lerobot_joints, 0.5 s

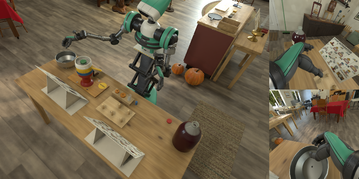R joints 13 30 28 91 2 -55 79, 529 -639 198, 74 -4 -67, 3 -100 9, 32, tips 15 23 124, 21 70 125, 4 70 125, -12 70 122, -28 72 109. L joints 18 13 8 135 -14 -94 85, 498 353 341, 79 -14 -59, -17 -99 0, 96, tips 15 12 123, 21 -106 124, 4 -106 125, -13 -107 122, -28 -104 102. Torso joints 300. Base. Camera 1267 697 1182, -57 -36 -74, -61 79 9
{"right_j1.pos": 13.4, "right_j2.pos": 30.4, "right_j3.pos": 28.5, "right_j4.pos": 90.8, "right_j5.pos": 1.8, "right_j6.pos": -55.0, "right_j7.pos": 79.3, "right_grip.pos": 33, "right_thumb_x.pos": 15.2, "right_thumb_y.pos": 23.3, "right_thumb_z.pos": 124.1, "right_index_x.pos": 21.1, "right_index_y.pos": 70.0, "right_index_z.pos": 125.5, "right_middle_x.pos": 4.4, "right_middle_y.pos": 70.1, "right_middle_z.pos": 125.4, "right_ring_x.pos": -12.3, "right_ring_y.pos": 70.2, "right_ring_z.pos": 122.0, "right_little_x.pos": -27.5, "right_little_y.pos": 72.3, "right_little_z.pos": 109.5, "left_j1.pos": 18.5, "left_j2.pos": 13.2, "left_j3.pos": 8.2, "left_j4.pos": 135.2, "left_j5.pos": -13.6, "left_j6.pos": -94.5, "left_j7.pos": 85.3, "left_grip.pos": 100, "left_thumb_x.pos": 15.1, "left_thumb_y.pos": 12.0, "left_thumb_z.pos": 123.1, "left_index_x.pos": 21.1, "left_index_y.pos": -105.7, "left_index_z.pos": 124.2, "left_middle_x.pos": 4.0, "left_middle_y.pos": -106.2, "left_middle_z.pos": 125.3, "left_ring_x.pos": -12.5, "left_ring_y.pos": -106.9, "left_ring_z.pos": 121.5, "left_little_x.pos": -28.1, "left_little_y.pos": -104.4, "left_little_z.pos": 102.2, "t1.pos": 300.4, "forward.pos": 0.0, "left.pos": 0.0, "turn_left.pos": 0.0}

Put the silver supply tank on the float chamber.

{"right_j1.pos": 17.5, "right_j2.pos": 27.0, "right_j3.pos": 33.3, "right_j4.pos": 76.2, "right_j5.pos": -8.0, "right_j6.pos": -43.4, "right_j7.pos": 91.2, "right_grip.pos": 33, "right_thumb_x.pos": 14.8, "right_thumb_y.pos": 23.0, "right_thumb_z.pos": 124.5, "right_index_x.pos": 21.1, "right_index_y.pos": 69.3, "right_index_z.pos": 125.7, "right_middle_x.pos": 4.4, "right_middle_y.pos": 70.1, "right_middle_z.pos": 125.4, "right_ring_x.pos": -12.3, "right_ring_y.pos": 70.2, "right_ring_z.pos": 122.0, "right_little_x.pos": -27.3, "right_little_y.pos": 72.5, "right_little_z.pos": 109.7, "left_j1.pos": 18.5, "left_j2.pos": 13.2, "left_j3.pos": 8.3, "left_j4.pos": 135.2, "left_j5.pos": -13.6, "left_j6.pos": -94.5, "left_j7.pos": 85.3, "left_grip.pos": 100, "left_thumb_x.pos": 15.0, "left_thumb_y.pos": 11.9, "left_thumb_z.pos": 123.1, "left_index_x.pos": 21.1, "left_index_y.pos": -105.6, "left_index_z.pos": 124.2, "left_middle_x.pos": 4.0, "left_middle_y.pos": -106.2, "left_middle_z.pos": 125.3, "left_ring_x.pos": -12.6, "left_ring_y.pos": -106.9, "left_ring_z.pos": 121.5, "left_little_x.pos": -28.1, "left_little_y.pos": -104.4, "left_little_z.pos": 102.2, "t1.pos": 300.2, "forward.pos": 0.0, "left.pos": 0.0, "turn_left.pos": 0.0}
